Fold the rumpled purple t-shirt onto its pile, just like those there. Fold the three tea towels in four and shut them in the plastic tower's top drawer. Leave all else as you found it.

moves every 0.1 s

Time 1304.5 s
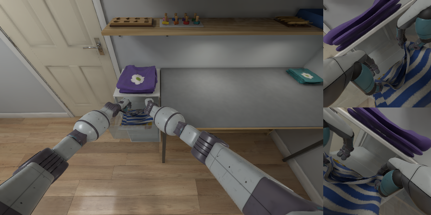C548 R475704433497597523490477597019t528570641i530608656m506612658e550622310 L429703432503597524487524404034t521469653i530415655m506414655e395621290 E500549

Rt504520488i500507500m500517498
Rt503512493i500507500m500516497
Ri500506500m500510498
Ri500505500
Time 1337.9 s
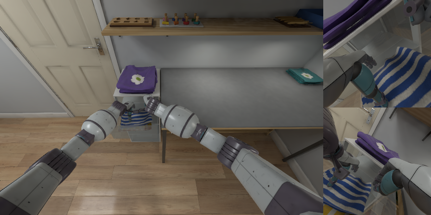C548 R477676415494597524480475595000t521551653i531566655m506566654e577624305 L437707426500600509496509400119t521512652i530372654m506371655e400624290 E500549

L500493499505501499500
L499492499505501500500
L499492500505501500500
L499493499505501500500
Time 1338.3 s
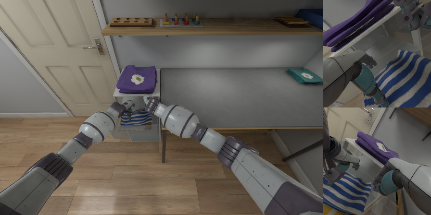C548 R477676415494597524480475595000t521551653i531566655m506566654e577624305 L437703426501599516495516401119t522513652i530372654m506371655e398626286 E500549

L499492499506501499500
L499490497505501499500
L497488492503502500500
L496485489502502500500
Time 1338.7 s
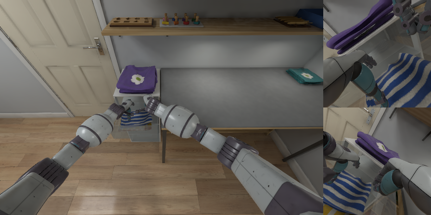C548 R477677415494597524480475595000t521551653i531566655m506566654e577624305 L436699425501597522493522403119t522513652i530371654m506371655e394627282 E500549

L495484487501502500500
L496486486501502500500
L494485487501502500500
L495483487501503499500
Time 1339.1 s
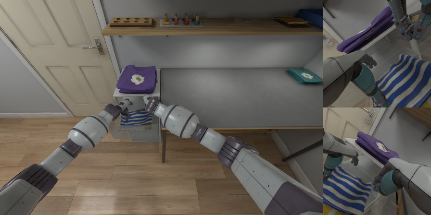C548 R477676415494597524480475595000t521551653i531566655m506566654e577624305 L434692419502597525490525404119t522513652i530371654m506371655e387626276 E500549

L494479488500504499500e475486493
L494476489499504500500e475484495
L493475489499503500500e476484495
L493476488500504499500e477484493
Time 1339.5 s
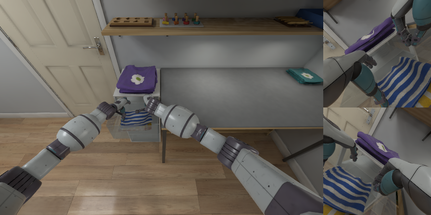C548 R477676414495597524480475595000t521551653i531566655m506566654e577624305 L432683414503597525486525404119t522513652i530371654m506371655e377620272 E500549

L493476489500504499500e478483493
L495481491
L497491496499501500500
L500499499499501500500
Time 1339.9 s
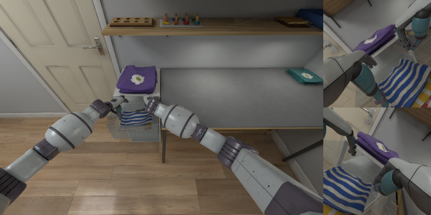C548 R477676415495597524480475595000t521551653i531566655m506566654e577624305 L430675410504597525482525405119t522513652i530371654m506371655e371615270 E500549

hold
hold
R501486497501500500500t500498500i500502500m500505501e507496502 L500490497501500500500t500496501i500506501m500503500
R502473493t500477503i501521503m500524504e512494503 L500479494503500499500t500494501i500508501m500505500
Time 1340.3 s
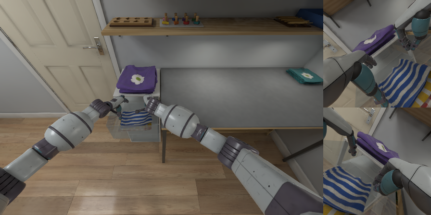C549 R477675414495597525480475595000t521551653i531566655m506567654e578624305 L430674409504597525482525405119t522512652i530373654m506372655e370614269 E500549

R503466492502500500500t500455502i500542502m500538503e513494502 L501473492504500499500t500493501
R504470491t501455500i499542500m500537500e512495501 L502476491503500499500i500504500m500505500
R503469493501500500500t501468497i498528497e511495502 L501476492503500499500i500504500m500505500
R503468494501500500500i499515497m500516497e510494502 L501476493503500499500i500504500m500505500
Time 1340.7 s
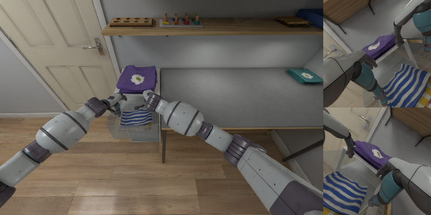C548 R478660411494596527480472594086t522504655i530611656m505609656e583621306 L430663407506595530482530406105t522506653i530382655m506378655e366612265 E500549

R505471491501500500500i500507498e512495501 L502479491503500500500i500504500m500505500
R507472489502500500500e514495500 L503480489503500500500i500504500m500505500
R512477486 L505485485503500499500t499500499i500504500m500505500
R516480483501500501500 L506488482504499499500t500497500i500504500m500505500
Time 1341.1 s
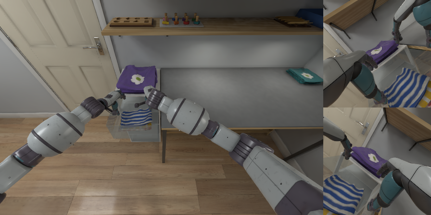C548 R482649406494595530480470593100t522498653i530618654m505618654e590619306 L432654402506594534483535408098t522504654i530387655m506385655e363611261 E500549

R520483480502500501500 L508493479505499499500t500496500i500504500m500505500
R522486479502500500500 L509495478505499499500t500496500i500504500m500505500
R523487479502500500500 L509495477504499499500t500497500i500504500m500505500
R522488479502500500500e527496486 L509496477504499500500t500497500i500504500m500505500
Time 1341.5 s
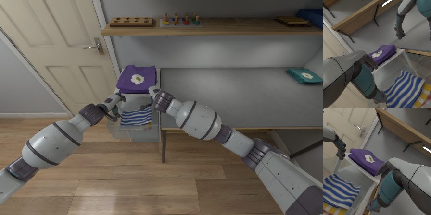C548 R491642398493594533480466592100t522498653i530618654m505618654e600620300 L435651393507591541485541410088t522499654i530392655m506391655e363615251 E500549

R522488478502500500500e527495486 L509496477505498500500t500497500i500504500m500505500
R522487478e527496486 L509496477505498499500t500497500i500504500m500505500
R523488478501500500500e526497485 L509497477504499499500t500497500i500505500m500505500
R523486479502500500500e526495484 L509496478504499500500t500497500i500505500m500505500
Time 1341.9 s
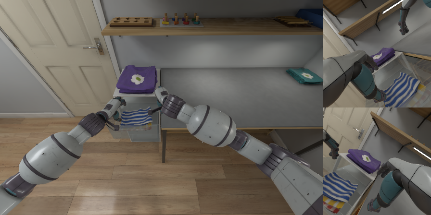C548 R500636388492593536480464591100t522498653i530618654m505618654e612618294 L439649383507588547487548413078t522496654i530397655m506397655e364619240 E500549

R523487479502500500500e526494483 L509498478504499500500t500497500i500505500m500505500
R524490478502500501500e527493482 L509501477504499499500t500497500i500505500m500505500
R525493478 L509505477504499499500t500497500i500505500m500505500
R526495477502500500500 L508508478505498500500t500497500i500505500m500505500
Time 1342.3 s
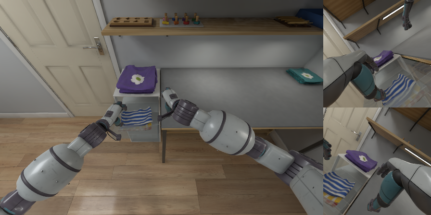C548 R511632379491592539481460590100t522498653i530618654m505618654e624615285 L443649374508585552488553416068t522492654i530404655m506404655e368624229 E500549

R527496477502500500500 L508511479505498500500t500496500i500505500m500505500
R528498476502500500500 L509513479505499500500t500496500i500505500m500505500
R528498477503500500500e531486472 L509514479505499500500t500496500i500506500m500505500e521515468
R528499477503500501500e531484471 L508515479504498499500t500495500i500506500m500505500
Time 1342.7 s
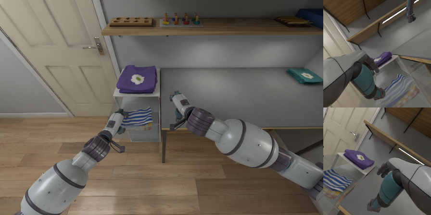C548 R523630369491590542481457588100t522498653i530618654m505618654e637611274 L446654365507581559490559420057t522488654i530410655m506410655e376631216 E500549

R528498477502500501500e530482470 L508515479504498499500t500495500i500506500m500505500
R528499476502500500500e529481470 L508515479505498500500t500494500i500506500m500505500
R528499477502500500500e528479470 L508515481505498500500t500494500i500506500m500505500
R527500477502501501500e527478470 L507517485504499500500t500493500i500506500m500505500
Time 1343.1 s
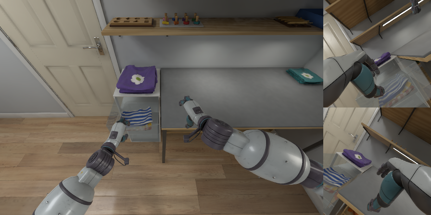C548 R535629359490588546481453586100t522498653i530618654m505618654e650603261 L450660356506577564493564424044t522481654i529418655m506416655e388637201 E500549

R526500479502501501500 L506517492503499500500t499493500i500506500m500505500
R525503480502500500500 L504520497502499500500t499493500i500506500m500505500
R524504481502500500500 L503521501502499500500t500493500i500506500m500505500
R524505480502500500500 L502522504502499500500t500493500i500506500m500505500
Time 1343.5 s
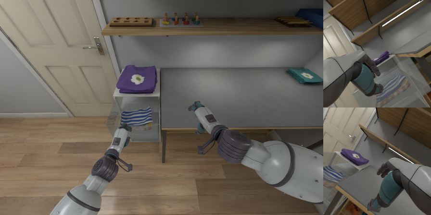C548 R546630351489587549482450585100t522498653i530618654m505618654e660592248 L452668354505574567494567426028t521473654i529426655m506423655e400642193 E500549

R523505480502500500500 L502522505t500493500i500506500m500505500
R522504482502500500500 L502520505501499500500t500493500i500506500m500505500
R513503489 L501512503t500493500i500507500m500505500
Lt500493500m500506500
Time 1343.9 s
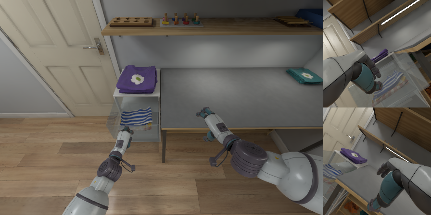C548 R554631344489585551482448583100t522498653i530618654m505618654e666582239 L452676356505573568494568427013t522464654i529433655m506429655e410645192 E500549

R500500501 Lt500493499i500503499m500506499
Lt500493499
R500500500 Lt500494500m500503500
Lt500495500
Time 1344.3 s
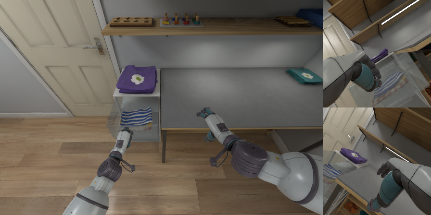C549 R554631344489585551482448583100t522498653i530618654m505618654e666582239 L452676356505573568494568427000t522456653i529436654m506435654e410645192 E500549

Lt500495500
Lt500494500
L500501502t500497499i500502499m500501499
L500501505t501486495i500510497m500504498
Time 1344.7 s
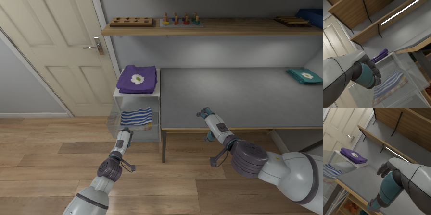C548 R554631344489585551482448583100t522498653i530618654m505618654e666582239 L452676357505573568494568427000t522451654i530435655m506436654e410645192 E500549

L500501508t502481493i500513495m500506497
L500501508t501489496i500508497m500502499
L500501507t501497500i499502499m500499501
L500501507t500500499i499501500m500498501
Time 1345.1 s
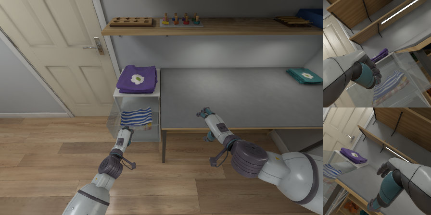C548 R554631344489585551482448583100t522498653i530618654m505618654e666582239 L452676360505573568494568427000t521449653i530436655m506439653e410646195 E500549

L500501509i500501499
L500501512t500499499
L500501513
L500501513e497501513
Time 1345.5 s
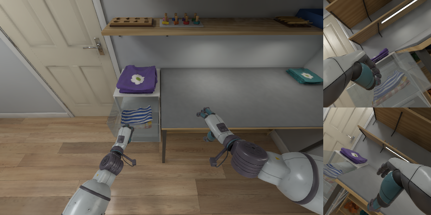C548 R554631344489585551482448583100t522498653i530618654m505618654e666582240 L452676364504573568494568427000t521451652i530436654m506439653e410647200 E500549

L500501512e497501513
L500501512t500498500e497501513
L500502514t501497500i499503500e496502516
L500501519e496502520
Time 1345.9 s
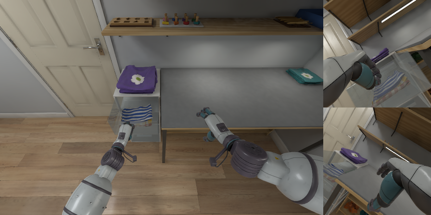C548 R554631344489585551482448583100t522498653i530618654m505618654e666582240 L452676369504573568495568427000t521450653i530435655m506439653e409648205 E500549

L500501522e496502523
L500501524e496502525
L500502523e497501524
L500502523e497501524
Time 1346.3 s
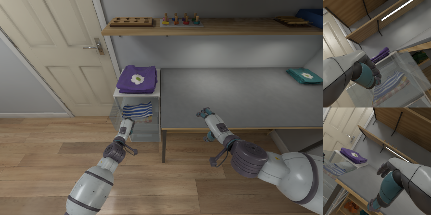C548 R554631344489585551482448583100t522498653i530618654m505618654e666582240 L452676378504573568494568427000t521451653i530436655m506438653e408649214 E500549

L500501523e498501524
L500502523e498501524
L501501523t500498499i500502499e499500524
L501501524e499500524
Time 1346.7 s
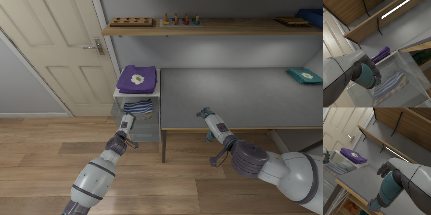C548 R554631344489585551482448583100t522498653i530618654m505618654e666582240 L452676387504573568495568427000t521451653i530436655m506438653e408649223 E500549

L500501523e500499523
L500501523e500499523
L500501523e500499523
L500501523e500499523
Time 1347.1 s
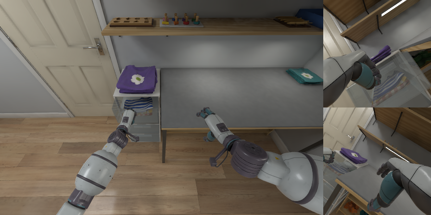C548 R554631344489585551482448583100t522498653i530618654m505618654e666582240 L452676397504573568495568427000t521451653i530436655m506439653e409649233 E500549

L500501523e501498522
L500501523t501497499e502497522
L500501523e502497522
L500501523e502497522
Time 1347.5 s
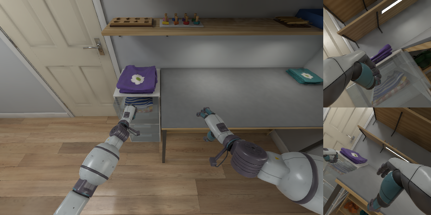C548 R554631344489585551482448583100t522498653i530618654m505618654e666582240 L452676406504573568495568427000t521451653i530436655m506439653e410649242 E500549

L500501522e502497522
L501501522e502497522
L501501523e503497522
L500501523e504496522
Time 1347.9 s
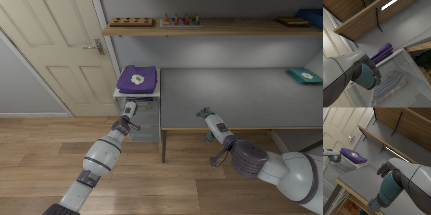C548 R554631344489585551482448583100t522498653i530618654m505618654e666582240 L452676415504573568495568427000t521451653i530436655m506439653e411648251 E500549

L500501520e504496519
L500501515e503497515
L500501511e501498511
L500500511e501497510
